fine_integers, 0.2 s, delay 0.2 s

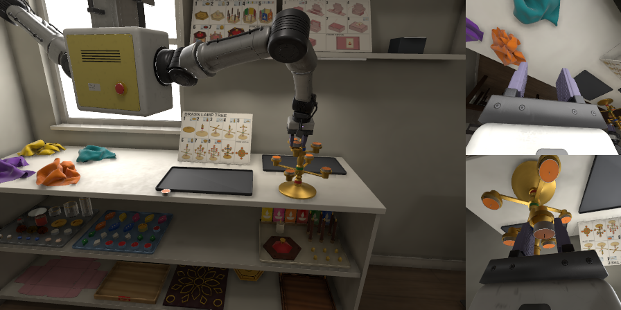R 245 -615 254, 25 7 -97, -26 97 1, 37. L 290 460 381, 0 0 -100, 60 -80 0, 52. Base. Camera -802 -692 570, 89 30 -35, 32 -95 1
24475,-61479,25406,-3720,28594,612,3695,28959,45962,38137,-29776,-10009,-55,5236,0,0,0

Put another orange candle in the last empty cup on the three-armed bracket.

24515,-61693,25305,-3691,28591,547,3296,28955,45983,38162,-29772,-10009,-58,5236,1,5,0
